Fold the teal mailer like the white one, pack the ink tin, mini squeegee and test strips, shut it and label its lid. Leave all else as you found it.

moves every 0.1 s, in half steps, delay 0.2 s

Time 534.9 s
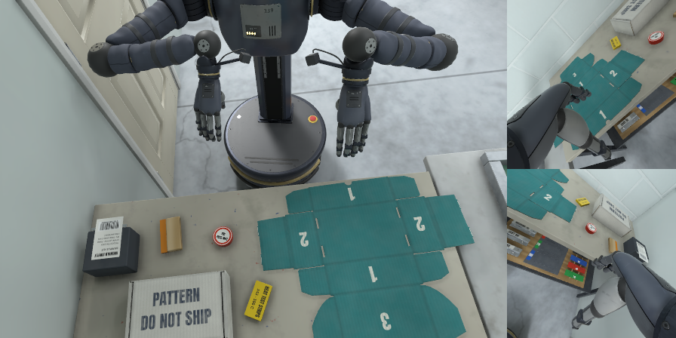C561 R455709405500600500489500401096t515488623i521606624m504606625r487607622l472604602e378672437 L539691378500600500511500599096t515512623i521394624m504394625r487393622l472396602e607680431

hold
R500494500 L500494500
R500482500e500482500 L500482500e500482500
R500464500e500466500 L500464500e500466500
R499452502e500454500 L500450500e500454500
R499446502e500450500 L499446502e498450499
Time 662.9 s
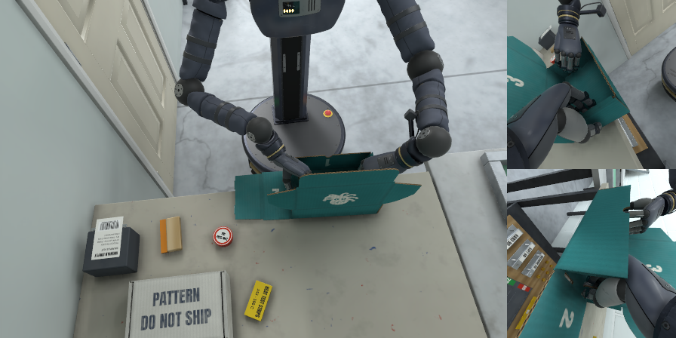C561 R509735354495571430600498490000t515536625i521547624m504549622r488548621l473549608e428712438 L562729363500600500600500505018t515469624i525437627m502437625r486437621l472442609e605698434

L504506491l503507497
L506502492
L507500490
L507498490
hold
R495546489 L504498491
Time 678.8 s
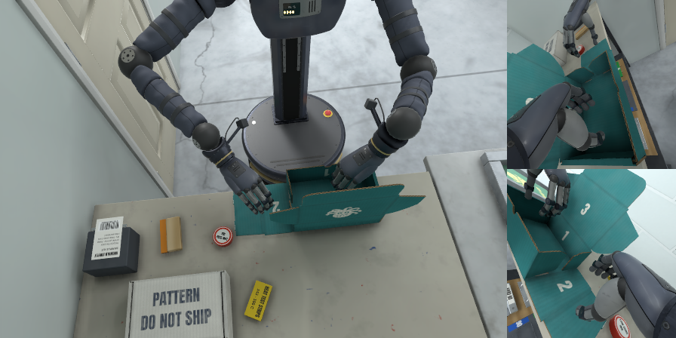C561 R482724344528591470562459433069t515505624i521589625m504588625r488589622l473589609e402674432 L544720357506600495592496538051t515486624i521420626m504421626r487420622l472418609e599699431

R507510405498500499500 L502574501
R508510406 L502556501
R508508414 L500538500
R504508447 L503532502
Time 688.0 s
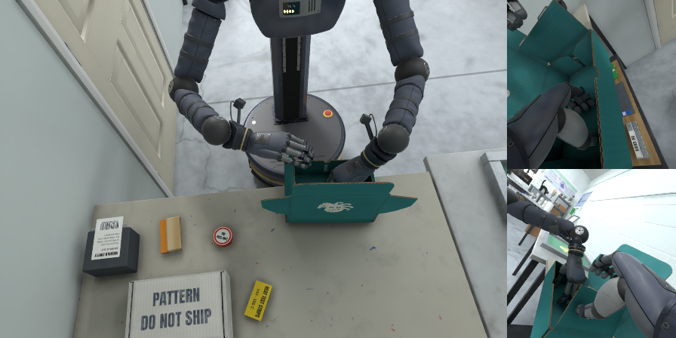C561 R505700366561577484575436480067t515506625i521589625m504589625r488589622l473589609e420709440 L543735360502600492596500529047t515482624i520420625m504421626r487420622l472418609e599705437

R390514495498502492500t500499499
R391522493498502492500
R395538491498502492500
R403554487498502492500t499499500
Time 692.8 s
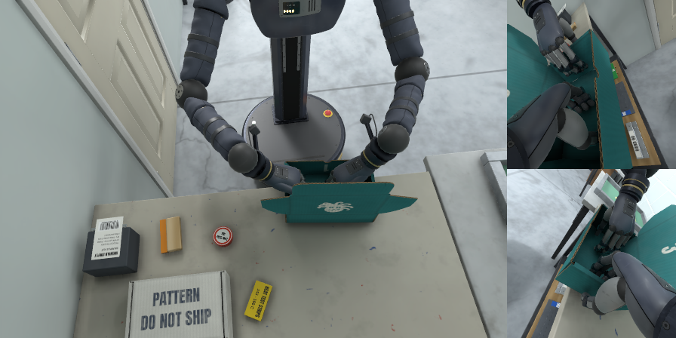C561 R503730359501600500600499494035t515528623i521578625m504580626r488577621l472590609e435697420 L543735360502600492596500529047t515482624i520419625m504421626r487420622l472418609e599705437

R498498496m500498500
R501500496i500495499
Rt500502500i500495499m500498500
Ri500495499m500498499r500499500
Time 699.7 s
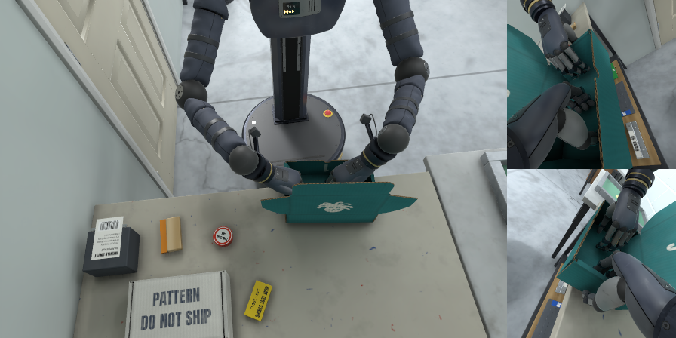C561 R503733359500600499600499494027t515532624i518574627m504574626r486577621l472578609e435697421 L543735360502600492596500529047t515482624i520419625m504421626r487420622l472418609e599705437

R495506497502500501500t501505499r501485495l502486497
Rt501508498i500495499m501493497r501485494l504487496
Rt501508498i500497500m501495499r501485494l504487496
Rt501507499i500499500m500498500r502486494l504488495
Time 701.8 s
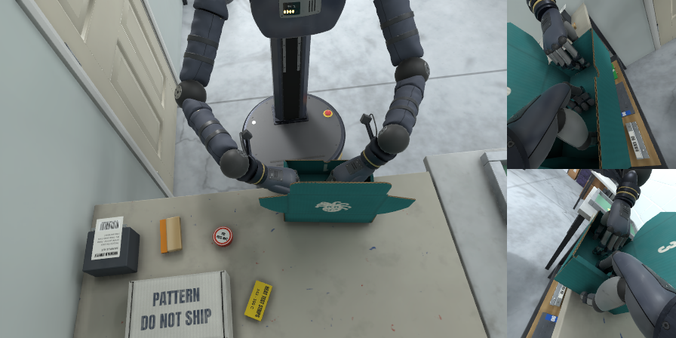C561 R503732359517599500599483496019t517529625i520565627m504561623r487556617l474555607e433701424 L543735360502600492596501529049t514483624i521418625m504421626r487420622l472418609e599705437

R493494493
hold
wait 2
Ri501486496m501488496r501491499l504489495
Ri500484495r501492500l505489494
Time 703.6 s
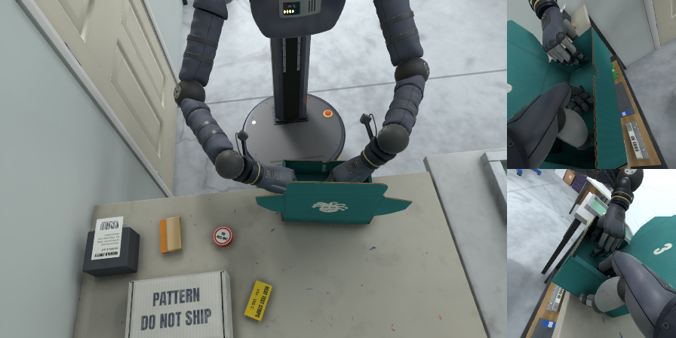C561 R502731359520598499598480494007t517527625i520549622m505550620r488550616l475552606e432701425 L543735361502600492596500529048t514481624i520414625m504423625r487420622l472418609e599705437

Ri500490495m500494498r501491496l502496498 Lt501500500i500510500m500499500
R505500493 L513536502t501502500i500509500m500498500
R506502495502500511500i502495497m500495497r503494500l502496498 Lt501503500i500508500
R506504495503500524500i501495497m500494496r503493499 L512532501
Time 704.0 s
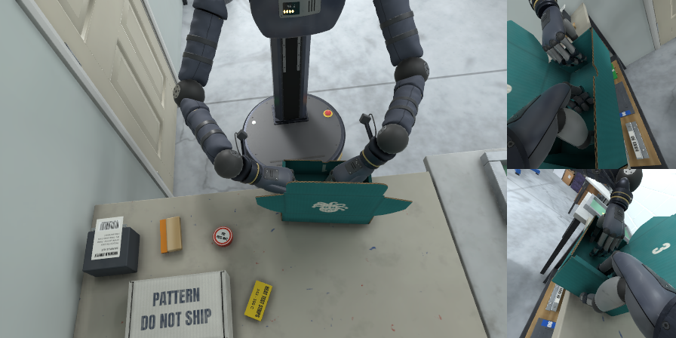C561 R502731359521598499598479494006t517526625i519547621m505548620r486548615l475551606e432701425 L543735361502600492596500529047t514480624i520414625m504422625r487420622l472418609e599705437

R508506496504500529500i501495496m500493494r503492499 L509520501503500495500
R509506497502500528500i500493495m501493493r501491497 L506504502502500497500t501504501
R506504499502500518500i500493495m500493494r501492495 L503482499501500498500
Ri499493496m499495496r501495495 L500456500498500499500i501505500
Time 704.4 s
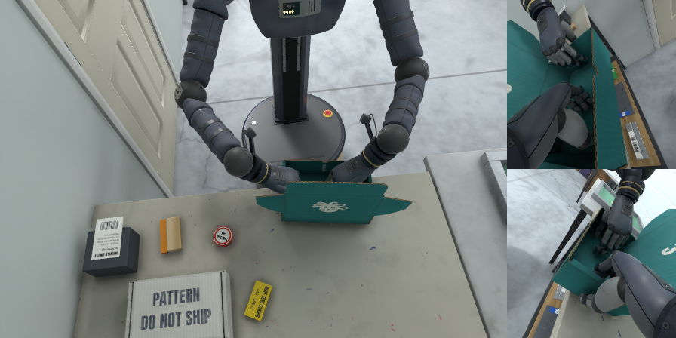C561 R503732359502600501600498495005t517525625i521545619m506545617r489544616l476549604e435697420 L543735361502600493596501529047t515481624i520416625m504421625r487420622l472418609e599706437

L498430499t500503500m500499500
L497420501
Ri499501502m499505505r499508503 L499418502
R502502497500498500500m499507506r499510503 L499424502502498501500
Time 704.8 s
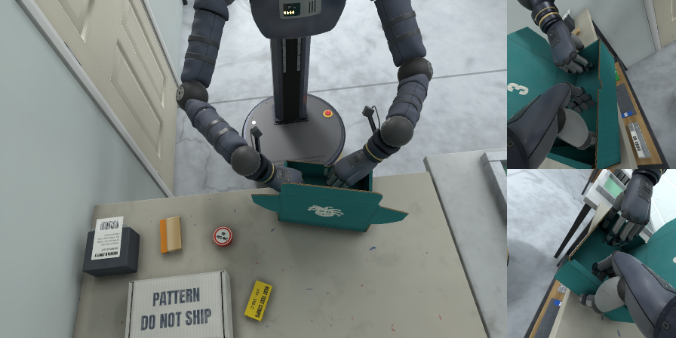C561 R503732359498600502600502495004t517524625i522544618m505543615r490541613l476548604e436696420 L543723361502600492596501529049t515485624i521421625m504421625r487420622l472418609e600702434

R506502487500494500500i499501502m499508506r499510503 L492452502499484504500
R511502473500492500500i498498500m499503503r498501501 L482482505497470505500
R513500467500490500500i498494497m500498499r499497499 L478502507495464507500
R513500467498490499500i498491495m500496497r500495499 L477502506494464508500
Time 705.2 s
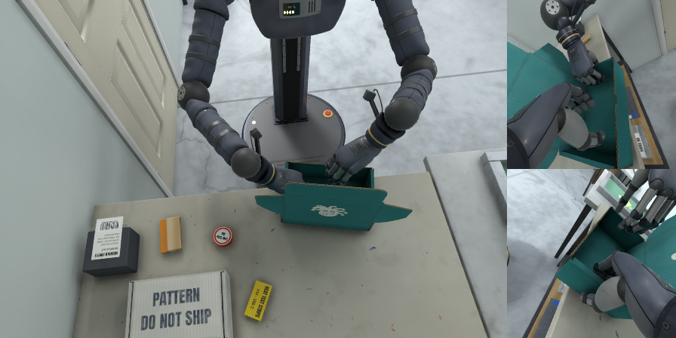C561 R504732356498600502600502498006t517529625i522549623m504551622r489551616l476548604e439695418 L541712361501600491592503539050t515486624i521421625m504421625r487420622l472418609e600699432

R513500467498490499500 L476502507494462508500
R514498466500490500500 L473500508495462507500
R514498466500490500500 L474500506495464507500
R511498469500490500500 L476500507494464508500
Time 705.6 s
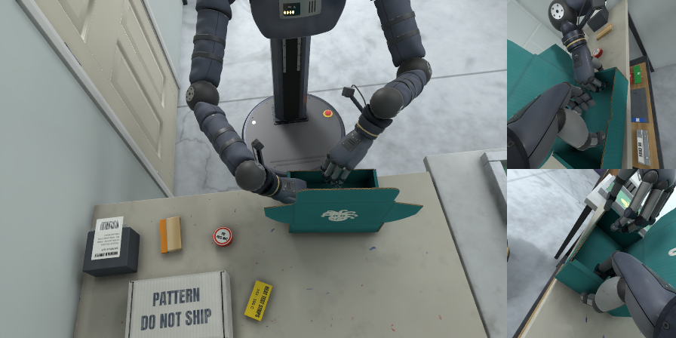C561 R507732350499600502600501504005t516528625i520548622m504548620r489547615l476548604e445691414 L536712362498599487579509560050t515486624i521421625m504421625r487420622l472418609e600704436

R508502481 L476500507494462508500
R502506494 L476500507495462507500
L474500509495464507500
L476500507494464505500e482510505
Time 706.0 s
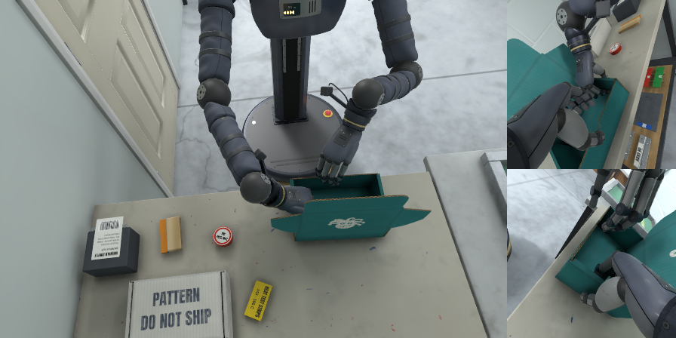C561 R509732345498600502599501510005t516528625i519548622m504548619r489547615l476548604e455685409 L530712364497598483557516581050t515486624i521421625m504421625r487420622l472418609e594710439

L474502506495462507500e496494495
R500504500 L475500505494462508500e498488489
L471502507494464508500e478498493
L464504507495464507500e456510497
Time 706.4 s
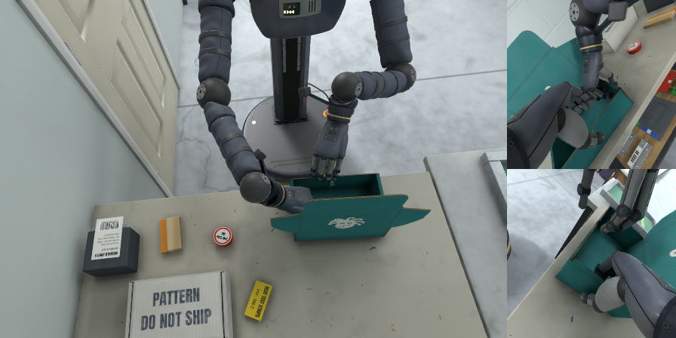C561 R509732345498600502600501510005t516528625i519548621m504548619r489547615l476548604e455685410 L525712365497598478532522592050t515486624i521421625m504421625r487420622l472418609e591710439

Ri501496497m501497498r500498499 L453506504497468505500
Ri501495497m501495497r500497498 L444510500497474505500
Ri501494496m501494496 L438514499498484503500
Ri500491494m500493495r500496497 L442514497
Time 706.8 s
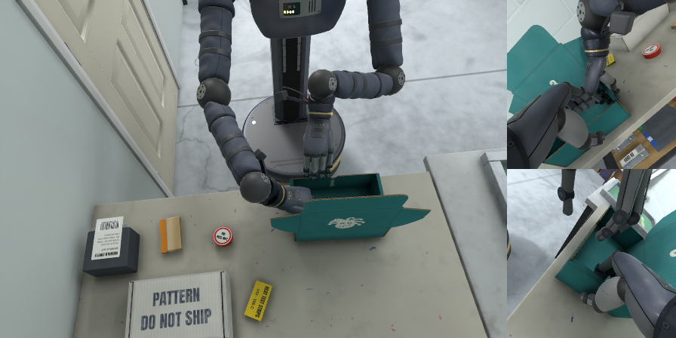C561 R509732345498600502600502510005t516528625i521548621m505548619r489546615l476548604e455685410 L516713366498597474508526596050t515486624i521421625m504421625r487420622l472418609e580712438

Ri499490494m500493495 L463510497
Ri497489493m499493495r501497498
L500500500
hold
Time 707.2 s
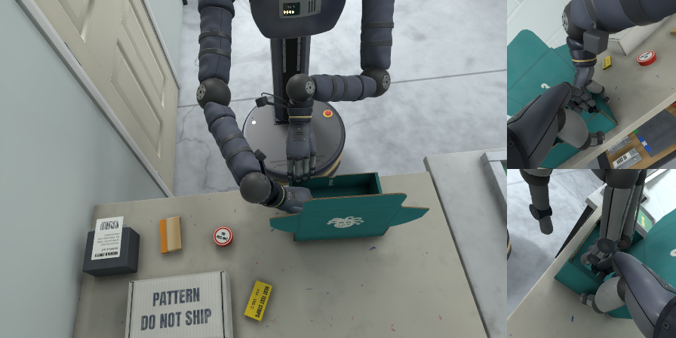C561 R508733345498600502600502510004t516525625i524545619m505545617r488544613l476548604e455685410 L507715365499597474506526596050t515486624i521421625m504421625r487420622l472418609e573712437

hold
hold
R499500502
R501498503
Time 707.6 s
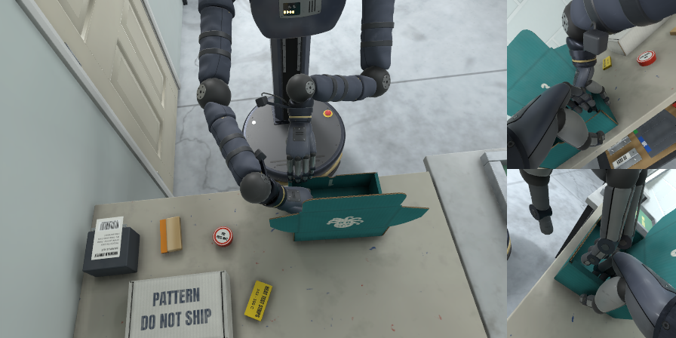C561 R508733345498600502600502510004t516525625i521545619m505544617r489544613l476548604e455685410 L508715365498596474506526596050t515486624i521421625m504421625r487420622l472418609e573712437

hold
R499498502
hold
hold
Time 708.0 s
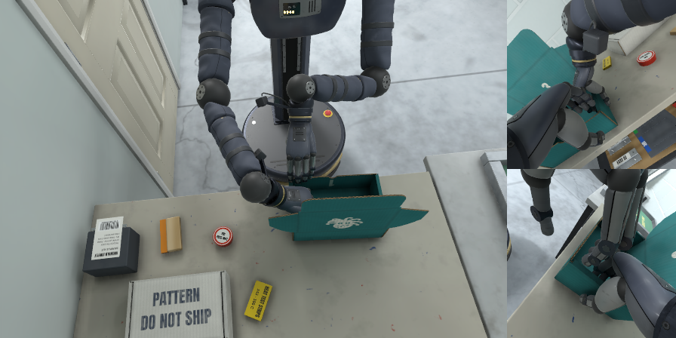C561 R508733345498600502600502510004t516525625i521545619m505544616r489543613l476548604e454685410 L508715365498597474506526596050t515486624i521421625m504421625r487420622l472418609e573712437

L503510499500506500500
L507522497500510500500
L508526498502508501500
L506524499502506501500
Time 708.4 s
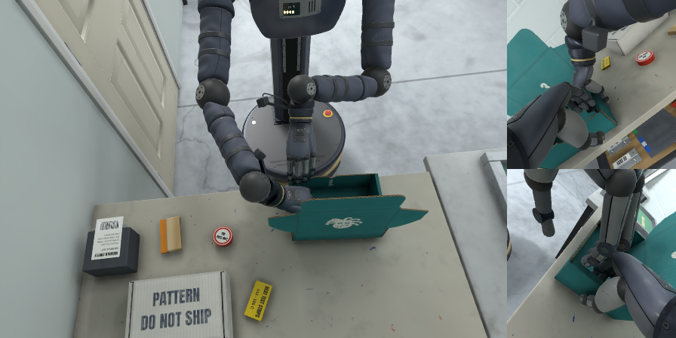C561 R508733345498600502600502510004t516525625i521545619m505544616r489543613l476548604e454685410 L508718365498597474509526596050t515486624i521421625m504421625r487420622l472418609e575713438

Ri499501502m500505503r499505503 L504530501
Ri499502502m501507504r499507505 L506538499
Ri499501502m501508505r499507505 L504544498
Ri499499500m500502502r500501500 L505550496i500502501
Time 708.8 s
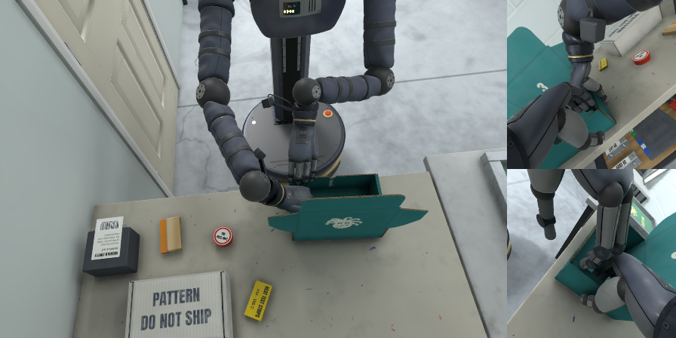C561 R508732345498600502600502510006t515525625i521546620m505546618r489545614l476548604e454685410 L509719365495596472512528595051t515486624i521419625m504421625r487420622l472418609e577714439

Ri500496498m499497499r500497498 L505550496i500502502
Ri500494496m499495497 Li500503502
Li500504502
Li500505501
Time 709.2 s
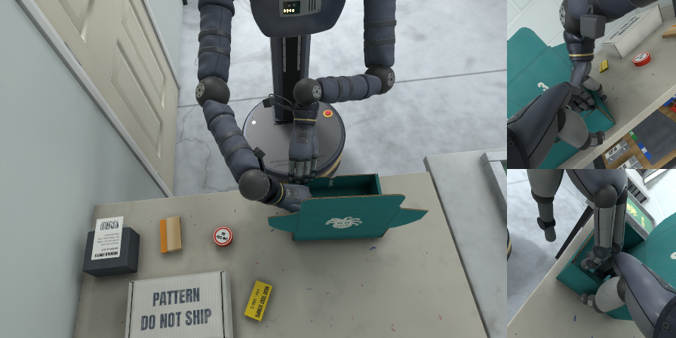C561 R508732346498600501600502509006t514526625i520547621m504548619r488547616l476548604e454685410 L509719366494595469512532594052t515486624i521418625m504421625r487420622l472418609e578715441

Ri501497498r501499499 Li500506501
Ri501496497 Li501506501
Ri500494496
Ri499493495m501499499 Li501507501
Rt501508498i499494496 L505546493
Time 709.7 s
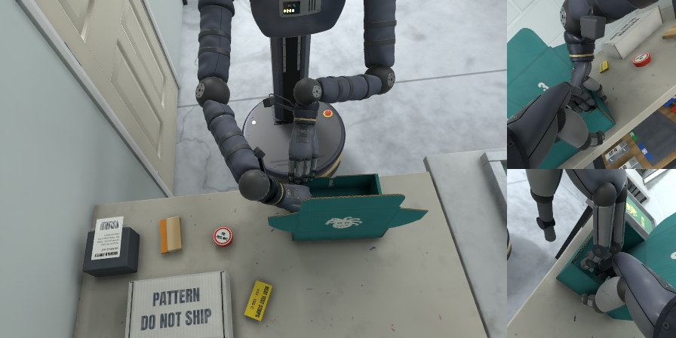C561 R508732346498600501600502509006t514526625i521547620m504547619r489546615l476548604e454685410 L509719365493595468512532594051t515486624i521418625m504421625r487420622l472418609e578715441

Rt500503500i500498500m500499500 L505534493i500508501
Rt500499500i501502501m499501501r500501500l500501500 L503522492
Rt500499500i501503501m499503501r500502500l500502500 L500508493i500509501e492484483
Rt500498500i501505501m499505501r500504501l499504501 L499496494
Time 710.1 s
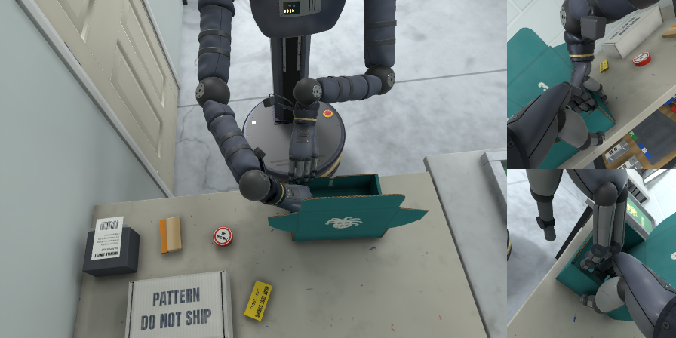C561 R508732346498600502600501510007t514524626i521546620m505546618r489546614l476549604e454685410 L509719365494595470512531594051t515486624i521419626m504421625r487420622l472418609e577715441

R498502496t500497499i501505500m500505500r500505501l499504501 L499484497i500507500
R494498498t500497499i500513503m500514504r499514504l498513503 L500474500i500505499
R490496500t501500499i500514504r499514505l498514503 L499476502i500499499
R490496500t501503500i499513504m500513505r499514505l498515503 L499488502501500498500i500495499
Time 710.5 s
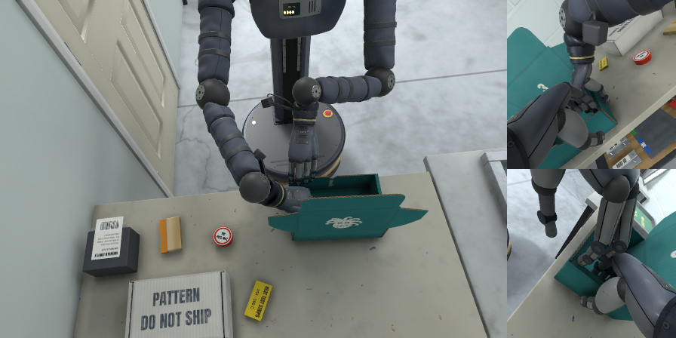C561 R508732345498600502600501510018t514521625i522554621m504554620r489553616l475555606e454685410 L509716365496597474512526596047t515486624i521427626m504421625r487420622l472418609e576712437

R494500501i499508502m500508503r499509503 Li500494499
Rl499505501
Rm500503501r500503501 Li500498500
Ri500501500l500502500
